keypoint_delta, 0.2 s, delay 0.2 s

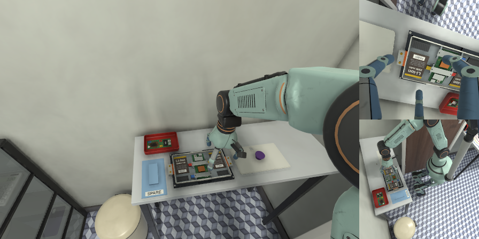R 149 533 368, 0 100 -1, -100 0 8, 110, tips 0 -65 146, 54 31 146, -54 31 146. Base. Camera 1390, 0 68 73, 100 0 0

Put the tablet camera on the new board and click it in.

R550505550443499444557500556t500511500i482490497m516490499 B500500500
